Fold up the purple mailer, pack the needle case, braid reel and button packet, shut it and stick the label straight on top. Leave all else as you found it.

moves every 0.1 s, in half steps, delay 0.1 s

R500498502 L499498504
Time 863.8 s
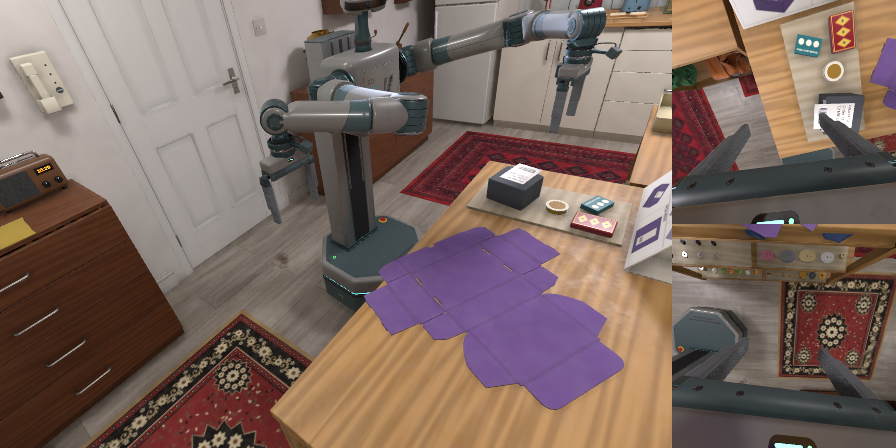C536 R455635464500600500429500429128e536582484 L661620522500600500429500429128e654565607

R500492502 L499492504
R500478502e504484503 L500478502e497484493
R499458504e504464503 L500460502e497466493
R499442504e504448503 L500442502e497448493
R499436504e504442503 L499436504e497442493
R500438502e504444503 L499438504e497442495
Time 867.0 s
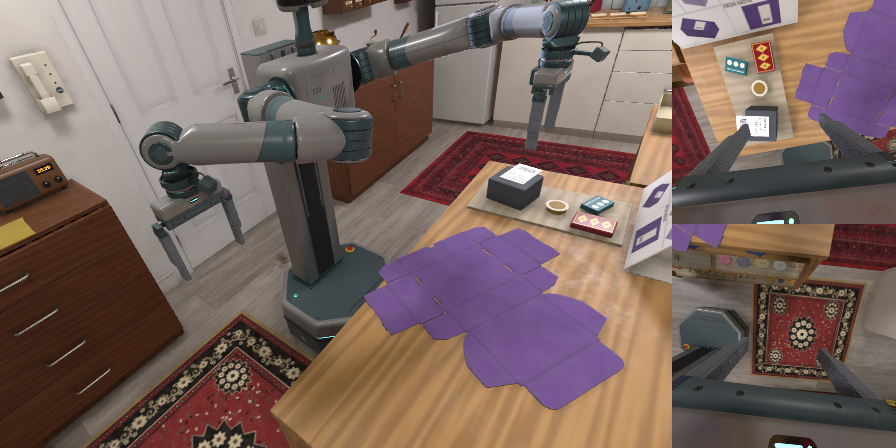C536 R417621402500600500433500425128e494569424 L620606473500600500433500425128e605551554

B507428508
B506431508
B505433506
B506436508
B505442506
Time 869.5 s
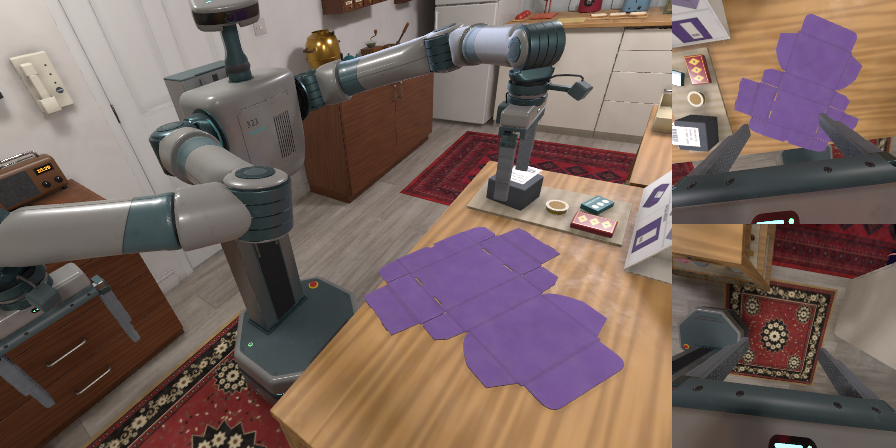C536 R384620339500600500438500422128e459569366 L582606421500600500438500422128e563550501

R493494493495500507500e527520520
R492490490494500509500e527524520
R492488488492500511500e530528522
R492486488491500513500e533532521
R493482486489500514500e531536527
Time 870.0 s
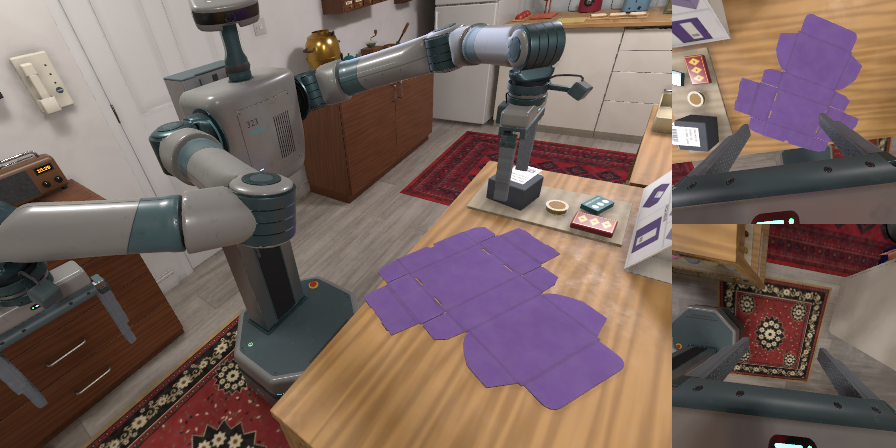C536 R383619337495600497438495422128e460573367 L582606421500600500438500422128e563550501

R493478484489498516500e533542527
R496476481486498518500e529552526
R498472479484496519500e529556528
R503470476484494521500e534564533
R509468475482492521500e532564535
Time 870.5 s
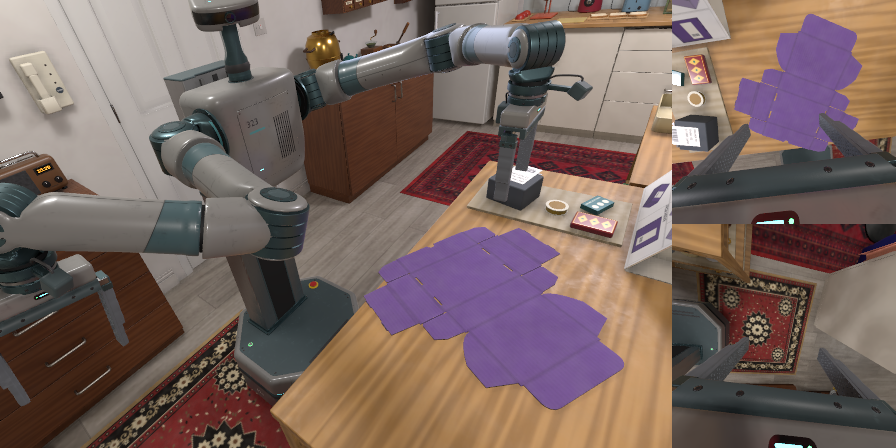C536 R382614334484598488440481422128e462582369 L582606421500600500438500422128e563551501

R517466475481490523500e533570539
R524466474479488524500e530576543
R534466472479486524500e528580544
R545470466475486522500e525586548 L496500499
R558480456469488514500e519590549
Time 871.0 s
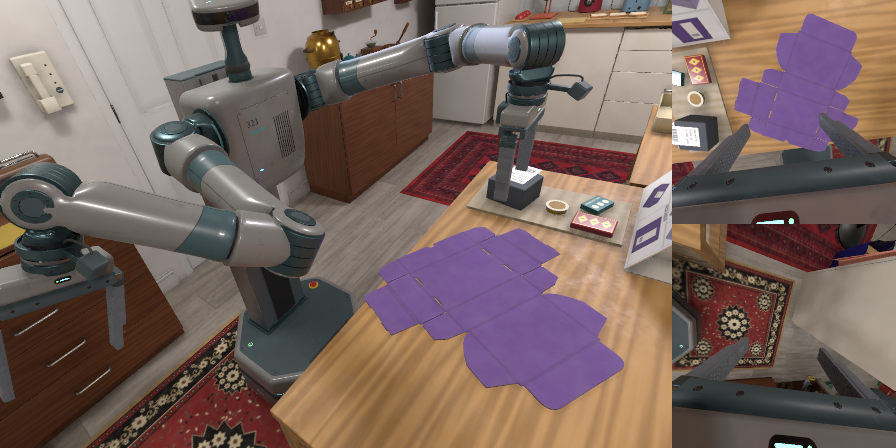C536 R387606329470592474450461422128e465596374 L582606421500600500438500422128e563550501

R570488447460490506500e518594554
R583498441456490495500e513596556
R597504442453490489500e507596558
R611508447454486483500e502600562
R625514456458482477500e497600565
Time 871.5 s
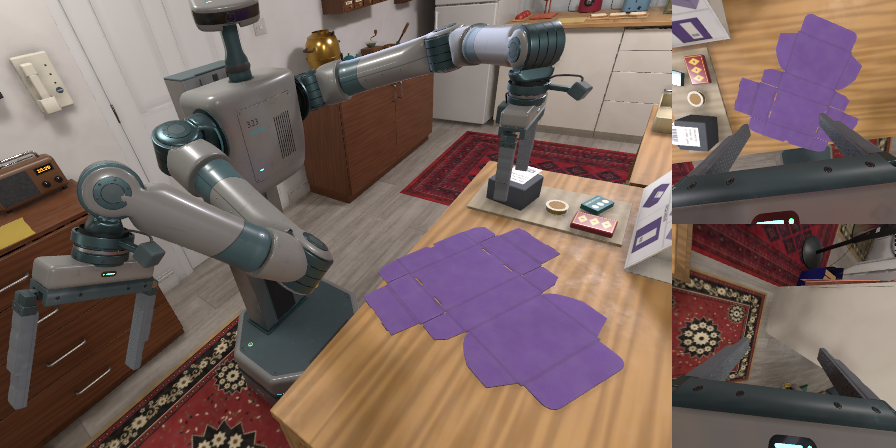C536 R401603320469580449457440432128e466615381 L581606421500600500438500422128e563550501

R641518469460478474500e492600570
R652524483465474469500e489600573
R666524498471468464500e487594575
R674514508474464458500e490576569
R682490516477460453500e497554556
